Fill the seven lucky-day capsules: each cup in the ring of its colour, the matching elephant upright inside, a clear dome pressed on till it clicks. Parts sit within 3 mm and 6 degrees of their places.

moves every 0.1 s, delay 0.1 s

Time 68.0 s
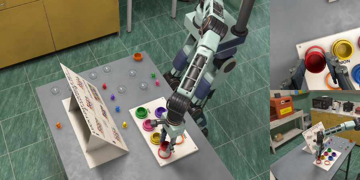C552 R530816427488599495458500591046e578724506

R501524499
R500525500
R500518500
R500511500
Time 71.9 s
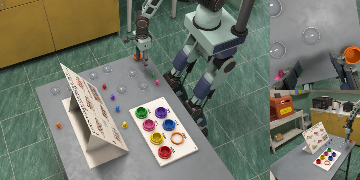C552 R503820564499600499457500590068e549675562

R491501546501501499500
R493501537e490502514
R494501526
R497500514
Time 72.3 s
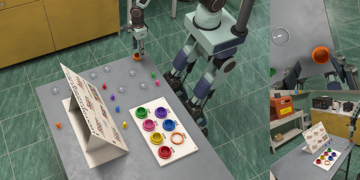C552 R500821579500600499458500591068e544675570

hold
hold
hold
R500513500
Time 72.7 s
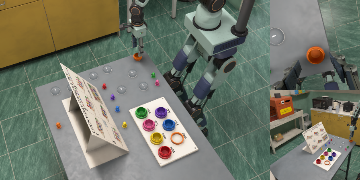C552 R501821579500600500458500591068e544675570

R500525501
R500524501
R500516500
R501510500
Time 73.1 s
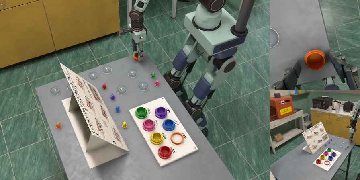C552 R501830579500600500458500591068e537680571

R500507500
hold
hold
hold
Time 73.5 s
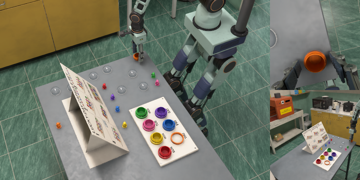C552 R501832579500600500458500591068e535681571

R500500500500500500473
hold
hold
hold
hold
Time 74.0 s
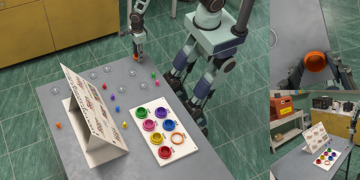C552 R501832579500600500458500591049e535681571

hold
hold
hold
R500488499500500500490
R501476497
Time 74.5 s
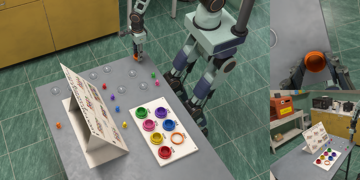C552 R501831579500600500458500591047e537680571

R505469486
R510469472
R514474461
R516481454
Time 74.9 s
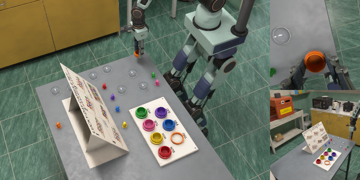C552 R504817568499600500458500591046e551672565

R516488451
R516492450
R517495450
R517497449e518503478
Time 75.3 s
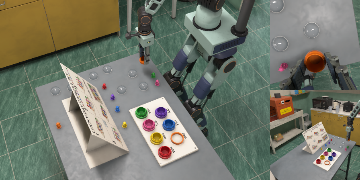C552 R511813549500600500458499591046e561671557

R518500449
R517503450500499500500
R517504450
R517505450
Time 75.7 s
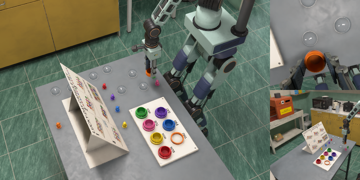C552 R518813526500600501457499591046e568674546

R517506450
R517506449
R517505450
R517503449
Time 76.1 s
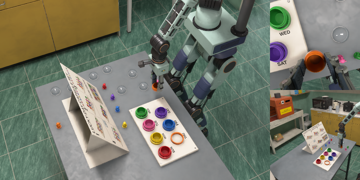C552 R526815504500600501457499590046e573680536

R517502449e514516477
R517501450e514517478
R517500450e512518480
R517500449e511519480
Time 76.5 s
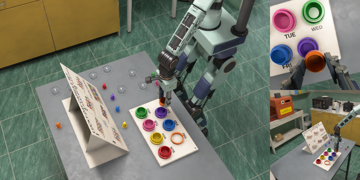C552 R534816478500600501457499590046e579688526

R517500449
R517500450
R516501454
R514502457
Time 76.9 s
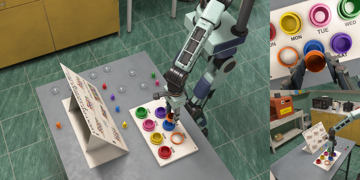C552 R542816456500600501457499590046e583698517

R512503465
R508503475
R504501487
hold
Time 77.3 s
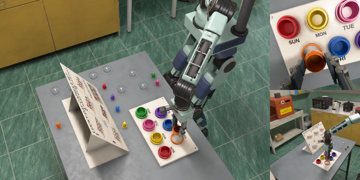C552 R545817445500600500457500590046e583705512

R500500500
R500500500
R500502500
R500512500
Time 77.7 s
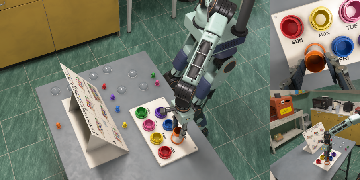C552 R546817445500600500457500590046e583705512

R500522500
R500523500
R500517500
R500511500
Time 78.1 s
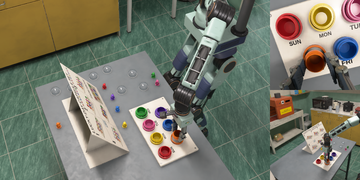C552 R546825445500600500457500590046e582710510

R500508500
hold
R500501500500501500513
R500500500
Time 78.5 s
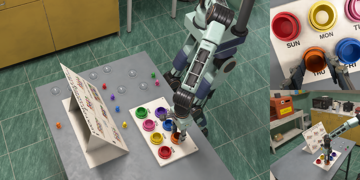C552 R546828445500600500458500591049e582711509

hold
hold
hold
hold
R500489500
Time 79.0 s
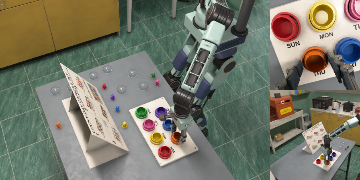C552 R546828445500600500458500591060e582711509

R497479501
R485476504
R472480509500500500481e489492505
R461491511
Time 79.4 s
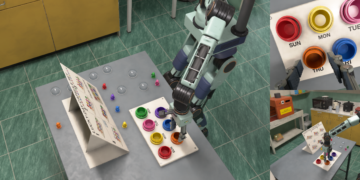C552 R539819446500600500458500591060e580706512

R456502513
R453505514
R453503514
R453498514
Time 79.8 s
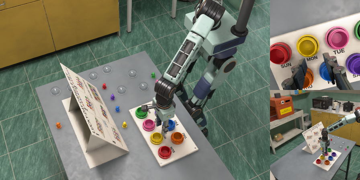C552 R519820453500600500458500591041e568709513

R453497514
R453498514500500500500
R454500514
R457500513
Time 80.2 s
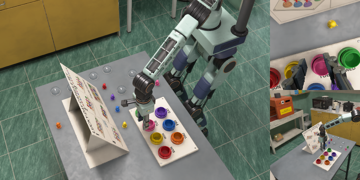C552 R501819458500600500458500591041e555715516

R461501511
R469501509
R478500507
R489499503
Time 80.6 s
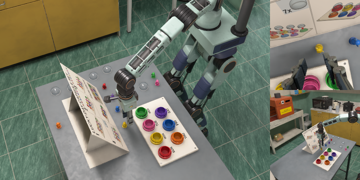C552 R484819463500600500458500591041e546721519

hold
hold
hold
R500500501500484500500
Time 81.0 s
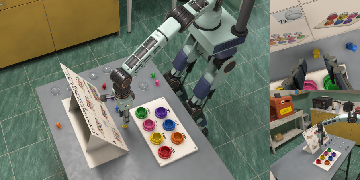C552 R484819464500600500458500591041e545721519

R500500501500468500500
R500500502499462500500
R501500502499465500500e499495502
R501499501500478500500
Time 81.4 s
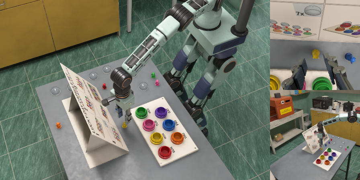C552 R484819464500600500422500563041e544719521

hold
R500500500
hold
R500502500
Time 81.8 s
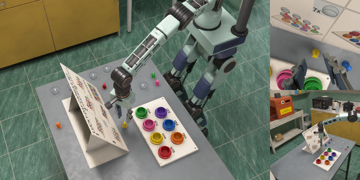C552 R484819464500600500415500552041e544719521

R500512500
R500522500
R500523500
R500516500
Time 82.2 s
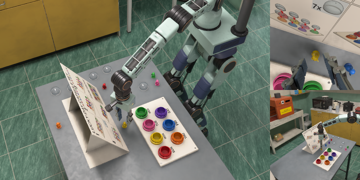C552 R484827464500600500415500553041e543723520

R500510500
R500507500
hold
R500501500
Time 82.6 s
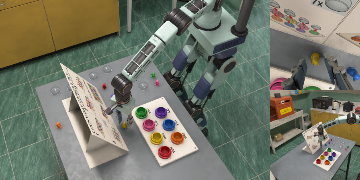C552 R484829464500600500415500553041e543725520

R500500501500500500469
hold
R499500500
hold
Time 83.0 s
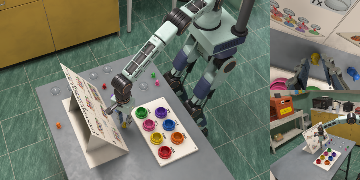C552 R484829465500600500415500553017e543725520

hold
hold
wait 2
R500489500
R502476499500498500500
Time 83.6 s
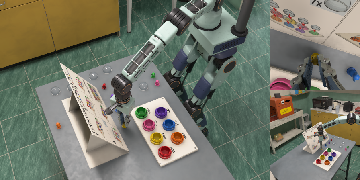C552 R484829465500600500415500553016e543724520

R511467494500492500500
R521467489500485500500
R533477482500478500500
R541489478501474500500
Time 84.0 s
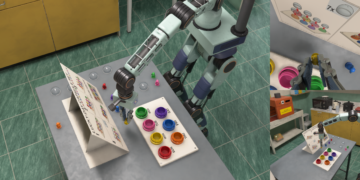C552 R490815461499600499407500538016e549714520

R546497476501472500500
R546499476500472499500
R542499478500476499500
R537500481500481499500
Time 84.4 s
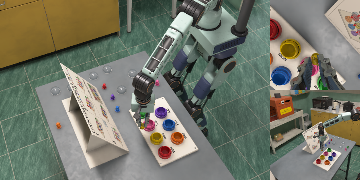C552 R512814449500600500400500493016e557711517

R530502484500487499500
R522504489500492500500
R511504494499496500500
hold
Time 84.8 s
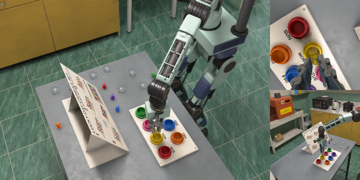C552 R522815444500600500402500479016e561711515

hold
hold
R501505500
R501511501
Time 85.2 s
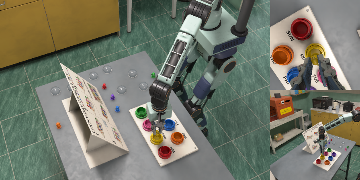C552 R522816444500600500402500479016e561712515

R501517501
R500518500
R500515500
R500511500
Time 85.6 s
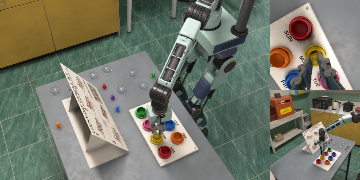C552 R522823444500600500402500479016e561715514

R500507500
R500504500
hold
R500500500500500500514
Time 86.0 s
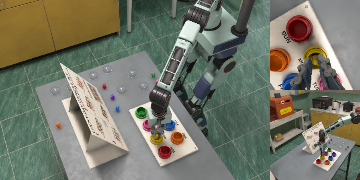C552 R522825444500600500402500479016e560716513

hold
hold
hold
hold
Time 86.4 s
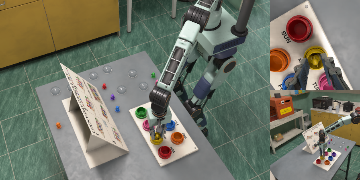C552 R522825444500600500402500479030e560716513

hold
R500489500e505495500
R497477503500501500500
R488475514500503500500
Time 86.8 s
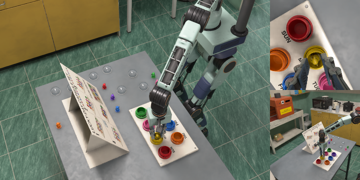C552 R522820444500600499402500479030e562713514

R476482527501506500510
R469494535501508500500
R467503537500509500500
R466506539500511500500
